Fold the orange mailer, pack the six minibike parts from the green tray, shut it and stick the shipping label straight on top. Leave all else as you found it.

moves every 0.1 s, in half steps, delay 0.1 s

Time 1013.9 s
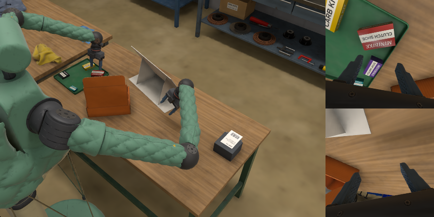C545 R506838592450586507555538425080e524781462 L386843696488598482583500444065e287730663

L440508583500532500503e517512502
L440510583501532501500
L446510578501530501500
L452508565501524501500
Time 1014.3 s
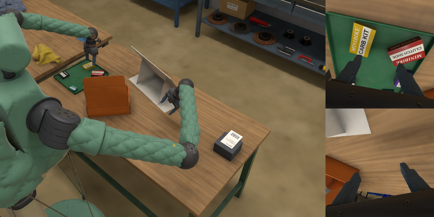C545 R506838592450586507555538425080e524781462 L373845715485598485567499426070e286731662

L468502544503516500500
L485498519503508500500
L496496502
hold
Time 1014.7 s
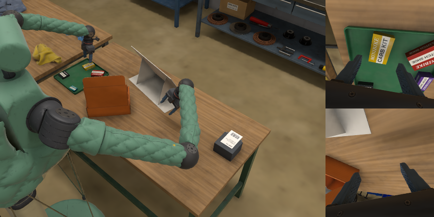C545 R506838592450586507555538425080e524781461 L368847723483598487559500420070e286733662

hold
L500496497500500500500
L500500497500500500497
L500516497e531514504
L499534499500498500495e543522507
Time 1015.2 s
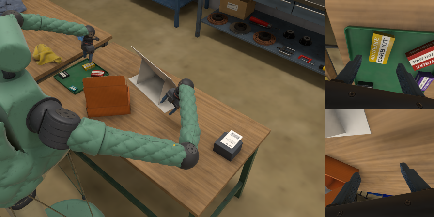C545 R506838592450586507555538425080e524781462 L368847723483598488559500420070e286733662

L499550499
L500558497
L500548497
L499530499
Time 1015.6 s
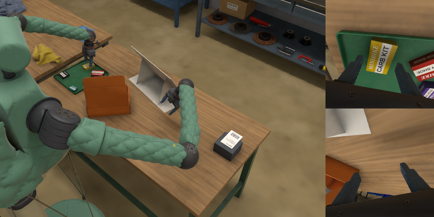C545 R506838592450586507555538425080e524781462 L368857723483598487560500420065e290737662

L500512497
hold
hold
L500496497500500500473
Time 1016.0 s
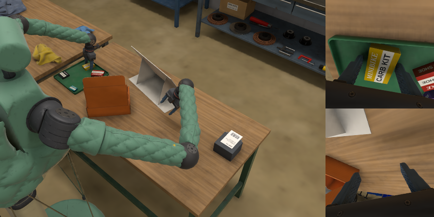C545 R506838592450586507555538425080e524781461 L367862724483598487560500420065e291740662

hold
hold
hold
hold
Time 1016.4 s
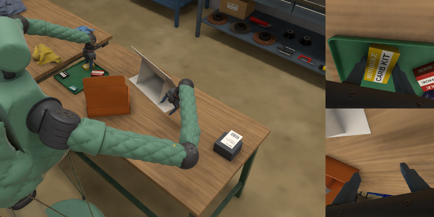C545 R506838592450586507555538425080e524781462 L367862723483598487560500420048e292740662

hold
hold
hold
L501494496
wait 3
L498464496
L500436492501498501500e502480504
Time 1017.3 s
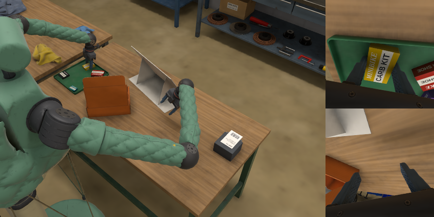C545 R506838592450586507555538425080e524781461 L368862723483598487560500420048e292740662

L509426473501490501500e493472502
L522438447500480500500e496474502
L535454421500472500500
L542468406500468500500
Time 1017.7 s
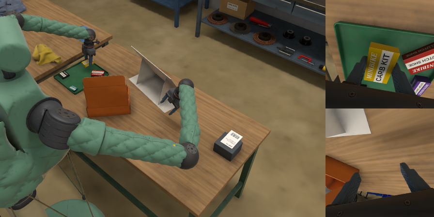C545 R506838592450586507555538425080e524781461 L370850718484598487566500425048e286733662

L545478397500464500500
L548480397499464499500e513498504
L548478394497464500500e516496504
L546476396497464500500e516500504
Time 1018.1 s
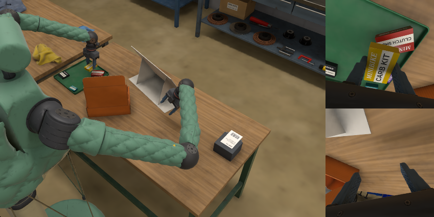C545 R506838592450586507555538425080e524781462 L379845698488598484582501443048e282730662

L548478394500464500500e516500504
L546480396500464500500e520500505
L548478397499464499500e527500506
L546478396499464499500
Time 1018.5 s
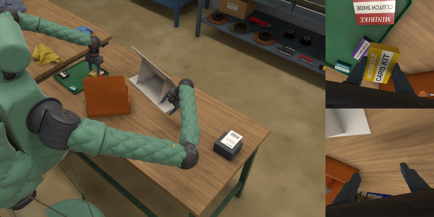C545 R506838592450586507555538425080e524781462 L389841676493598481594501466048e282728662

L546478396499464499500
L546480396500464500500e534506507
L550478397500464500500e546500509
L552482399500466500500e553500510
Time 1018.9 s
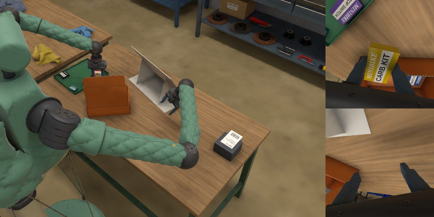C545 R506838592450586507555538425080e524781462 L398837655498598480600500492048e285728662

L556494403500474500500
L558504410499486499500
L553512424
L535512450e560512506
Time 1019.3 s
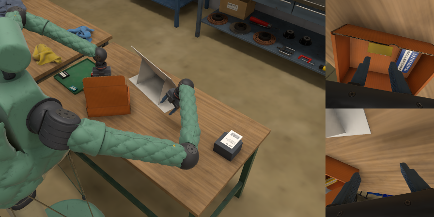C545 R506838592450586507555538425080e524781462 L410836635502598480599500511038e295729664

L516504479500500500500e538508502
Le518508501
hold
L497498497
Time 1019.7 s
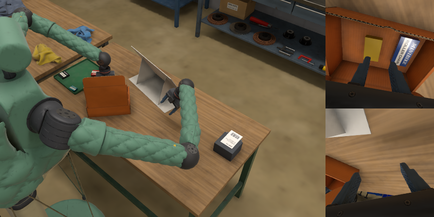C545 R506838592449586507555538425080e524781462 L415837629502598479599500511038e301730665

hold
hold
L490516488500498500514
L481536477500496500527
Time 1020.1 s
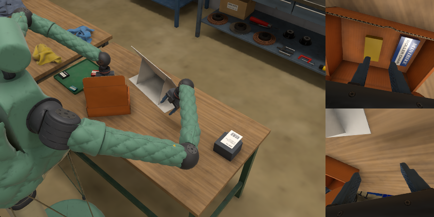C545 R506838592450586507555538425080e524781462 L415837629502598479599500511038e301730665

L476552473500494500500
L479556475501494499500
L485568484e521536498
L493574493e532540497
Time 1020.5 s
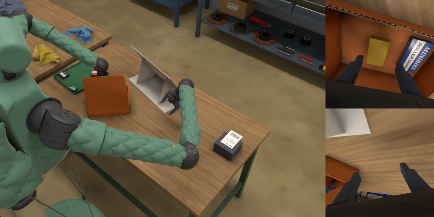C545 R506838592450586507555538425080e524781462 L411847624503598480599500515065e300736664

L500564497500500500500e531534499
L497546497
L499524499
L499506499
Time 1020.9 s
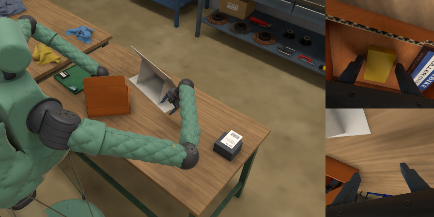C545 R506838592449586507555538425080e524781462 L410861624503598479599500516065e304742664

hold
L500496497500500500473
L499496499
hold
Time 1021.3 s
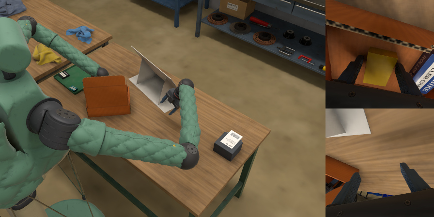C545 R506838592450586507555538425080e524781462 L410862624503598479599500516065e304742663

hold
hold
hold
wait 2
L506486500
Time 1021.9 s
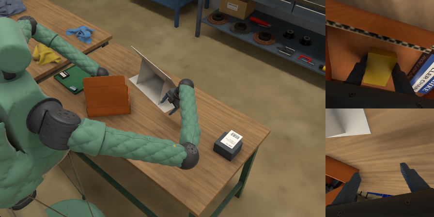C545 R506838592450586507555538425080e524781462 L410862624503598479599500516048e304742663

L511476502500502500500
L524480506500506500500
L533494508500508500500
L526510504500506500500
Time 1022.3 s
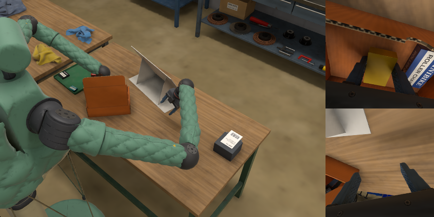C545 R506838592450586507555538425080e524781462 L413859625503598479599500514048e305741664

L511518502
hold
hold
L497498500
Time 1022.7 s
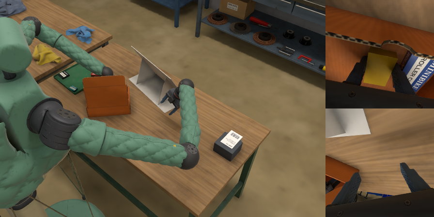C545 R506838592449586507555538425080e524781462 L417862626502598479599500511048e309743664

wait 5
L499500499
hold
hold
L499496499
hold
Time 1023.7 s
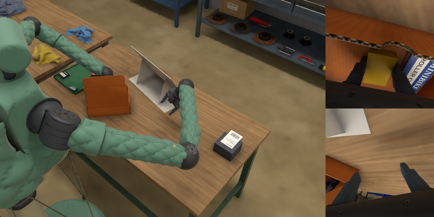C545 R506838592449586507555538425080e524781462 L416862626502598479599500511048e309743664

hold
hold
L499498499500500500510
L500498497500500500507
hold
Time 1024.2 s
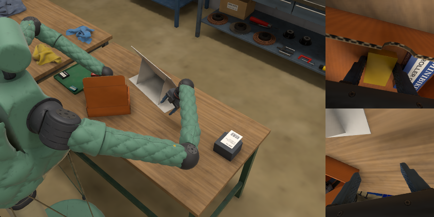C545 R506838592449586507555538425080e524781462 L416862626502598479599500511058e309743664

hold
L497486500
L497460503
L497432506
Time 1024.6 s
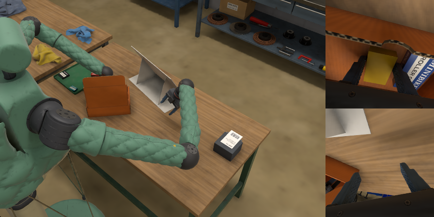C545 R506838592449586507555538425080e524781462 L416861626502598479599500511055e309743664

L497408506e490458505
L493404510e485452505
L483414525
L468436541
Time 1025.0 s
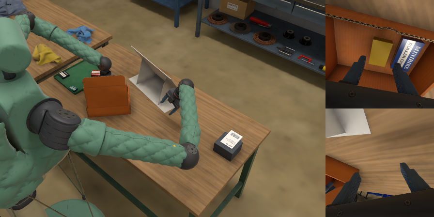C545 R506838592449586507555538425080e524781462 L416843628503598479599500511055e304734664

R499496499 L451460563
L447478573500494500503e449486494
L458492567500480500500e460496493
L473498556500470500500e474500496
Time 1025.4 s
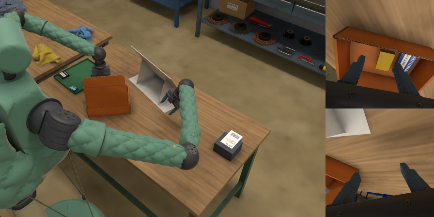C545 R506838592450586507555538425080e524781462 L406835642503598479599500515058e291729663

L478506551501466501500e484506496
L481508553501462501504
L483506555500462500500
L481510556500462500500
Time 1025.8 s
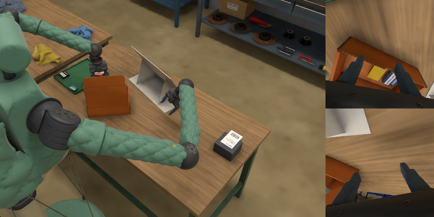C545 R506838592450586507555538425080e524781462 L402837653508598481592500540062e283729662

L481510553500464500500
L483510555501464501504
L483508555503464500500e496504499
L481508556501462499500e496504499
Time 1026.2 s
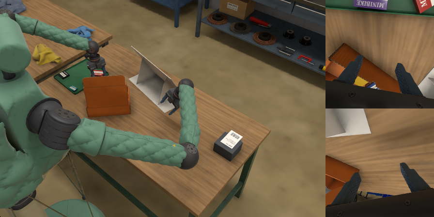C545 R506838592450586507555538425080e524781462 L399839664512598483580501560066e278730660

L481508556500464500500e500504500
L481508556500464500505
L483508555501464501500
L481508556501462501500
